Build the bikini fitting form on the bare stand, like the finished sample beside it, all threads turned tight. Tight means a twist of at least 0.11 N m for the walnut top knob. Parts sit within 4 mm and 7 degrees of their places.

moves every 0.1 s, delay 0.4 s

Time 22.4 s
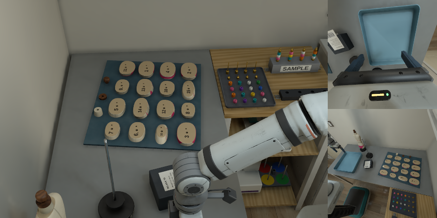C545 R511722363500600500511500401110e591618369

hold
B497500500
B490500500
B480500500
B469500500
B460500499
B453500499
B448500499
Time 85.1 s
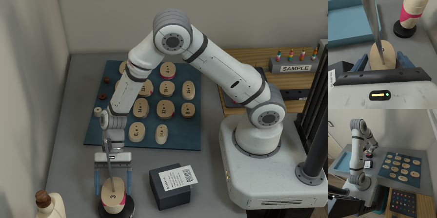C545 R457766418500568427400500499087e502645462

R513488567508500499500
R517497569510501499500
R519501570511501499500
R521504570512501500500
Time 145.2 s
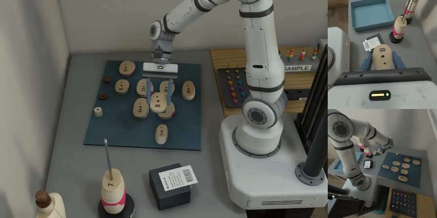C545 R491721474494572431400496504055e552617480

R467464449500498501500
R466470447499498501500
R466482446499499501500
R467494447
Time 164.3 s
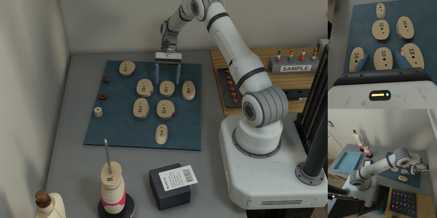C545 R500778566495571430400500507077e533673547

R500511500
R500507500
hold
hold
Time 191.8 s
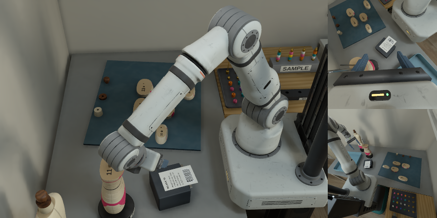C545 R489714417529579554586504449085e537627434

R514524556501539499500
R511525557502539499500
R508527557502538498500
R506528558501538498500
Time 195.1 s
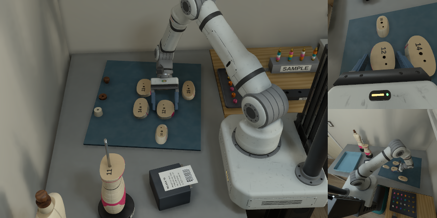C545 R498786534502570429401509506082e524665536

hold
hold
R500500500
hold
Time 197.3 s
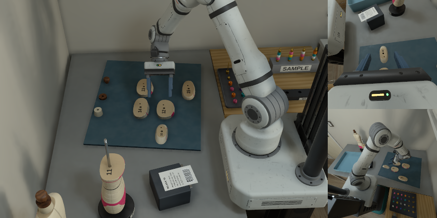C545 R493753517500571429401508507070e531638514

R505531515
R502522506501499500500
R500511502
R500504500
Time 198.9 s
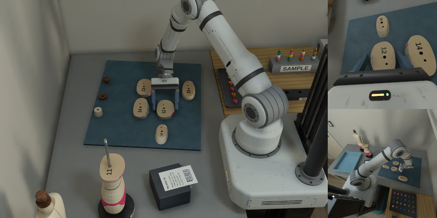C545 R498786534501570429401509507082e524665536

hold
R500499500
hold
R500499500500500500496
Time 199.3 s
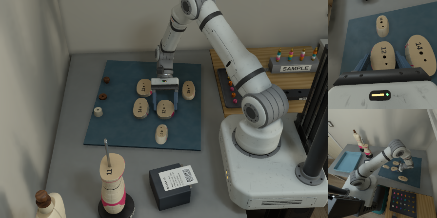C545 R498786534501570429401509507072e524665536

R500500500
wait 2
R500488500
R499474499
R498461493
R496454484
R492449473499500501500
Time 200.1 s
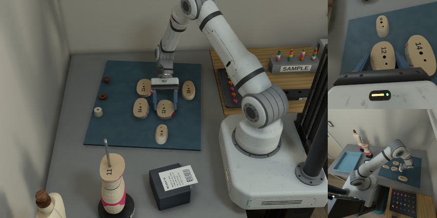C545 R498786534501570429401509507071e524665536

R489446464
R487445459499500501500
R486446458500500501500
R486447457
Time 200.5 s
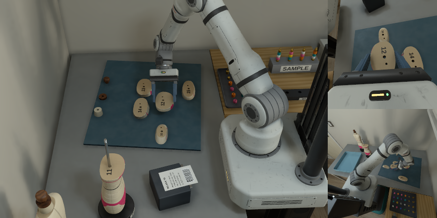C545 R497769529501571429401509508071e527654530

R486448457499499501500
R486448456499499501500
R485450456
R485451454500500501500
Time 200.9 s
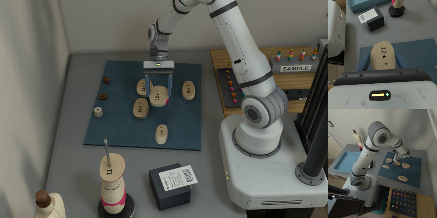C545 R491747513500571429401508507071e531637513

R484452453500499501500
R483454451500499502500
R482456450501499502500
R481459449501499501500
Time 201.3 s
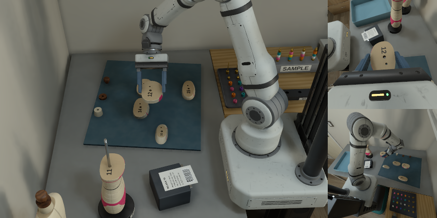C545 R486727495500571429400507507071e539625495

R480461447501498501500
R478466445501498501500
R477471443502498502500
R476478440502498502500
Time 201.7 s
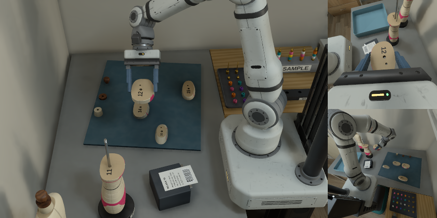C545 R479708474500572431400505505071e548618480

R475485439502498501500
R476495440
R478502444
R483507454500500501500
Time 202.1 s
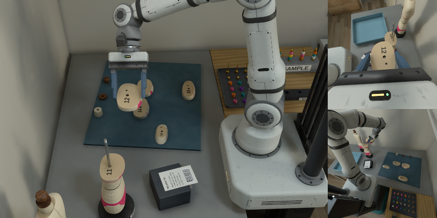C545 R471695451501574433400503502071e553616471

R486510465
R490512477
R494511486
R497507494
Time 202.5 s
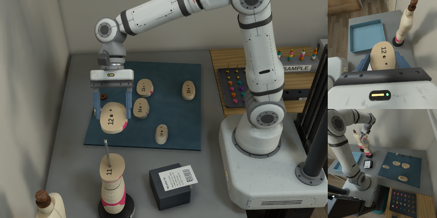C545 R462693427502575434400503500071e549617466

hold
R500500500
hold
hold
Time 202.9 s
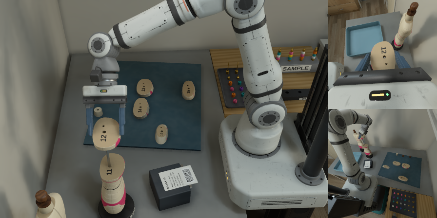C545 R459697419501575434400502500071e544618463

R501502499
R502504498
R502508498
R501510499
R501511500
R500512500499500499500
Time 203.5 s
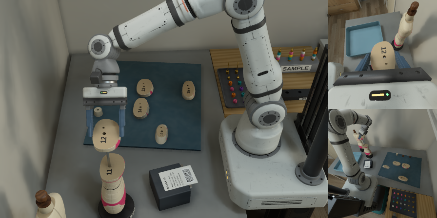C545 R459698418501575434400502500071e543619463

R500514501496500496500
R499518501493500493500
R500522501495500494500
R500525500
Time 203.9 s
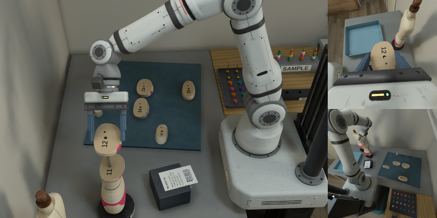C545 R459702418501575434400502500071e543619463

R501530500
R500535500
R500538501
R500536500
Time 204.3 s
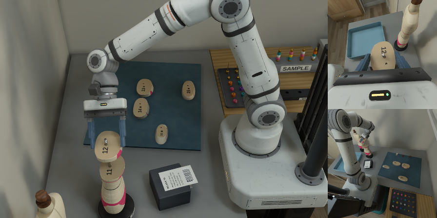C545 R459710418506571429400509500071e536622463

R500525500
R500514500
hold
hold
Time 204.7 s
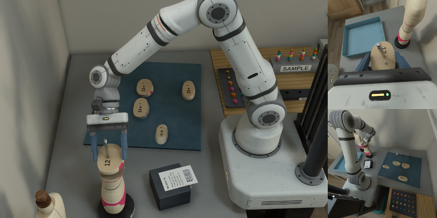C545 R459724418506570429400509500071e529625463

hold
R501501501500500500514
hold
R500500500
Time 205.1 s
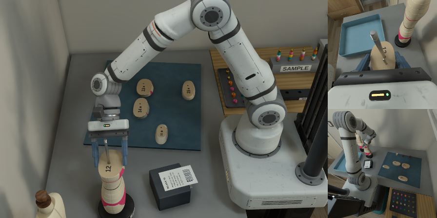C545 R459729418506570429400509500071e525627463

hold
R500499500
hold
hold
hold
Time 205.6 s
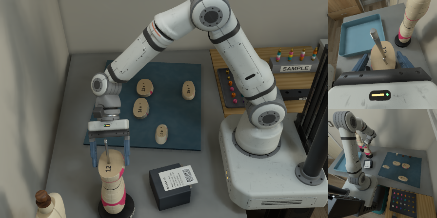C545 R459729418506570429400509500085e525627463

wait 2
R500493509
R500487521
R501480538
R501480551500501500496
R502489560500503500500
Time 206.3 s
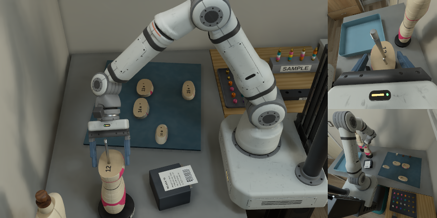C545 R459729418506570429400509500085e525627463

R503502563499505499500
R504514563499506499500
R505522563499506499500
R506525562500505500500
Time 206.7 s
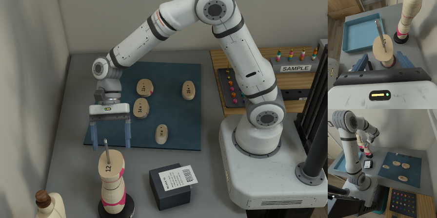C545 R459722432506570429400509501085e529625468

R506525562500505500500
R506525561500505499500
R507526562500504499500
R506525562500503500500
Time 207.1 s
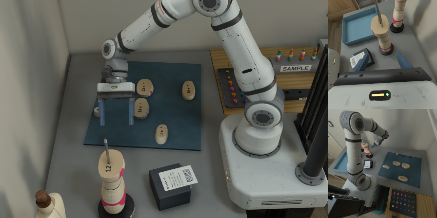C545 R460726458501569428401510508081e528626479

R507525562500502500500
R508525561
R508525561
R508525561501500499500
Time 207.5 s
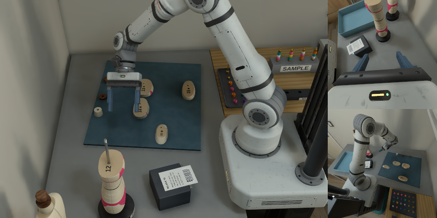C545 R463736483496569427402510515081e524632493

R509525562
R509525562501499499500
R510525561501497499500
R510525561501496499500
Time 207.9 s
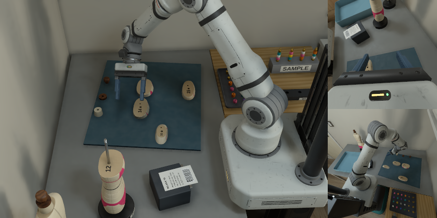C545 R466746508495568427402510517081e520642509

R510525561501496500500
R510525560501496500500
R510526556501495500500
R508528545501496499500
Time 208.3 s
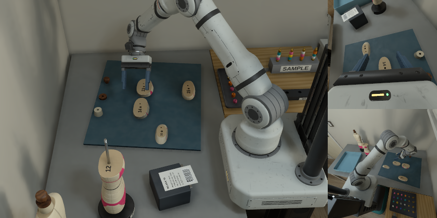C545 R469756534497569428402512515081e519656525

R505529532501497500500
R502525517501498500500
R501518507
R500509502
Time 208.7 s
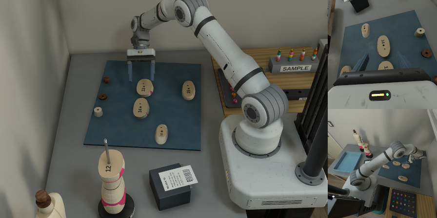C545 R474767558502569428401512509081e519675539

R500503500
hold
hold
hold
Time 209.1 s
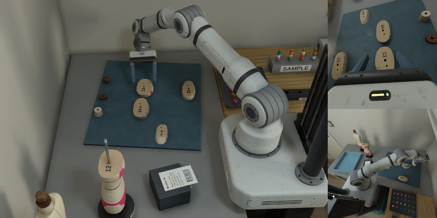C545 R475777567504570429401512506081e519688544

hold
R500508501500500500497
R500516501
R500520501
R500517500
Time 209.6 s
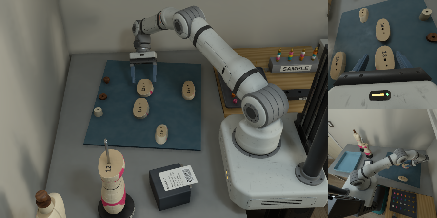C545 R475777567504570429401512506081e518689544

R500510500
hold
hold
R500499500500500500485
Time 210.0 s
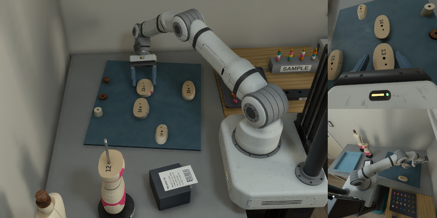C545 R475783568504570429401512506078e518693545

hold
hold
hold
hold
hold
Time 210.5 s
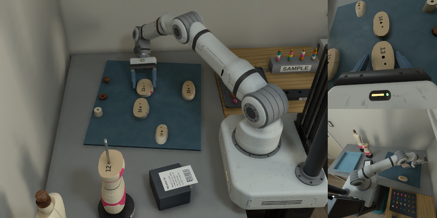C545 R475785568504570429401512506078e518695545

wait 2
R500488500
R500474498
R500460489501498500500
R501454477501495500500
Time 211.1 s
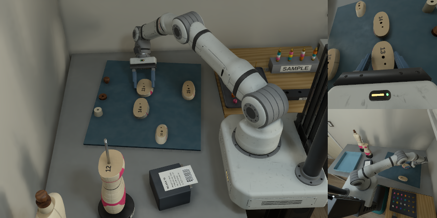C545 R475785568504570429401512506067e518695545

R500451463501493501500
R500451453501491501500
R500451448501490500500
R500452446501490500500
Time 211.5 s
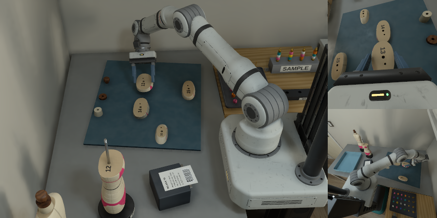C545 R475774565505571429401512505067e518687543

R499453446500492501500
R498454445500493501500
R497455444500494501500
R496456443501494501500
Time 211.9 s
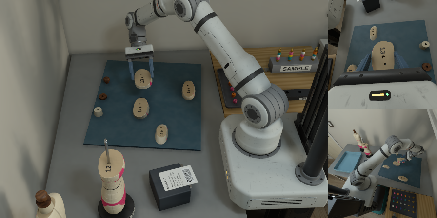C545 R475754546513572432401511493067e518663530

R495457443500495501500
R495457443500497501500
R493459442500498501500
R492460440
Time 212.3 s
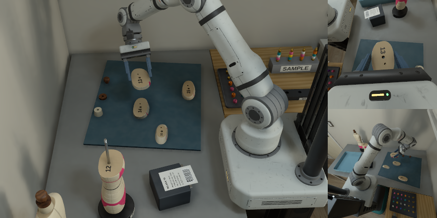C545 R475736523518573435402510483067e521644513

R491462439500501501500
R490463439500502501500
R489464438500504501500
R487466436500506501500
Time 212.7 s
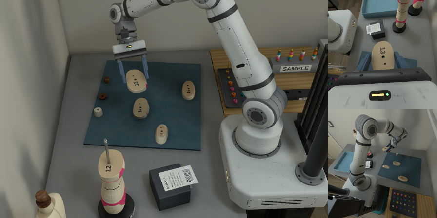C545 R473719500520575436403508479067e528631496

R485469435499508501500
R484471435499509501500
R483475434499510501500
R483480432500510501500
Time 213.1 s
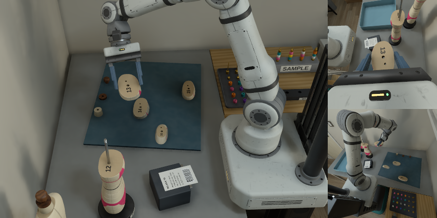C545 R469704475517575437402507482067e536623482

R485489433500507501500
R488498437499505501500
R491505448
R494509459
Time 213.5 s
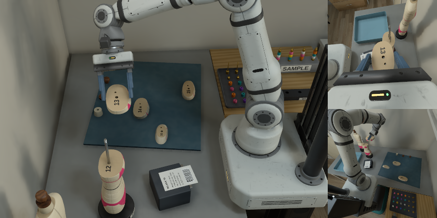C545 R463694448508576435400506494067e543619472

R496511473
R497511483
R498507493
hold
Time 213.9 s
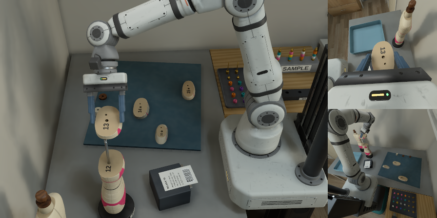C545 R459693424504576435400505500067e544618465

hold
R500499500
hold
hold
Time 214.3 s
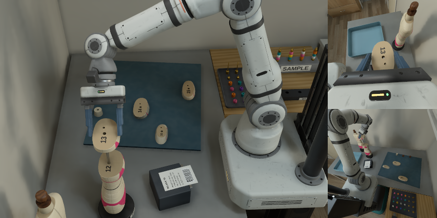C545 R458697418504575434400505500067e542619463

R501502499
R501504499500499500500
R501508499
R500510499
R500511499
R501511500500500499500
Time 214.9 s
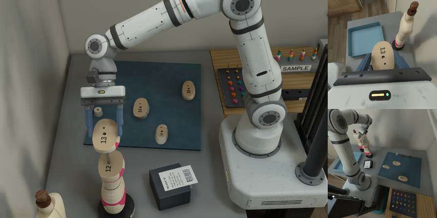C545 R458697418504575434400505500067e542619463

R500514500496500496500
R499518500493500493500
R499523501494500494500
R500526500
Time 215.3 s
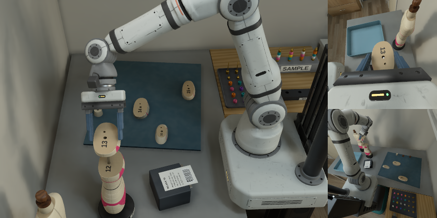C545 R458701418504575434400505499067e540620462

R500527500
R500527500
R500528500
R500526500
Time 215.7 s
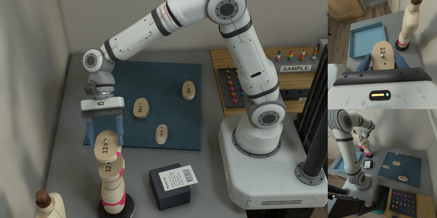C545 R458709418510570429401512499067e534622463

R500520501
R500511501
R500504500
hold
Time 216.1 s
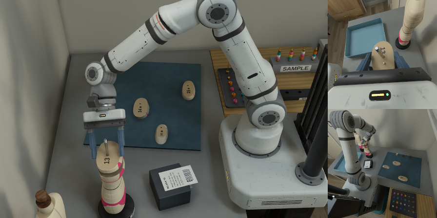C545 R458721418509570429401512499067e528625463

hold
R500501500500500500514
hold
R500500500
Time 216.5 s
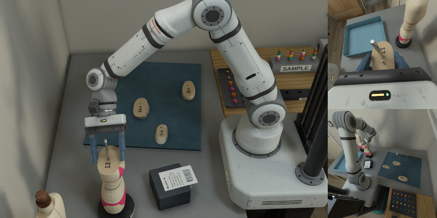C545 R458724418510570429401512499067e525627463

hold
hold
hold
hold
R500493510
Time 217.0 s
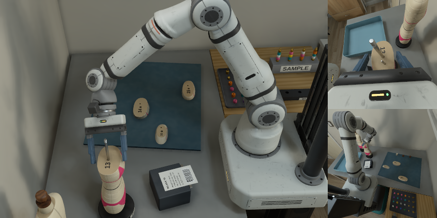C545 R458725418510570429401513499081e525627463

R500487522
R500481538500502500500
R499481551501504501497
R499492559501510501500
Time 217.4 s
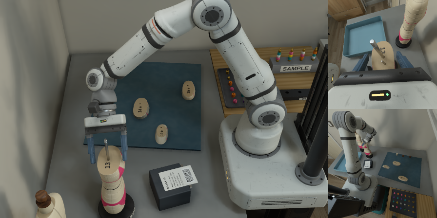C545 R458724418510570429401512499081e525627463

R499507563501515501500
R500521562501518501500
R500528561501517502500
R502532560501515502500
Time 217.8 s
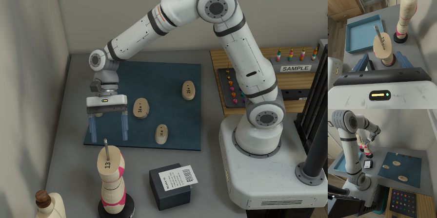C545 R457717435506570429401511503081e529624468

R504533559501513502500
R506533559502509502500
R507533558502506502500
R508533558
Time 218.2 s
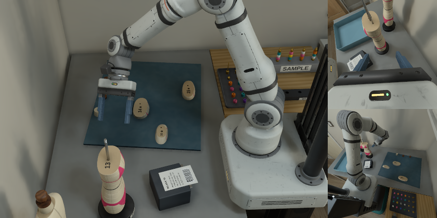C545 R457726460487570430404509527078e532624478

R510534557501499501500
R512534557501496502500
R513534556501494502500
R515534555501491502500
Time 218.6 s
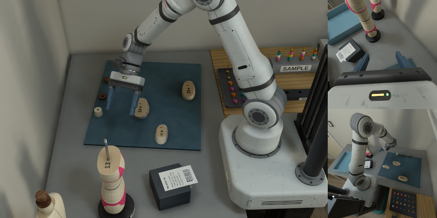C545 R459739484477571433408506538078e528629490

R516534555501488502500
R517534554501486502500
R517535550500485502500
R514535539500487501500
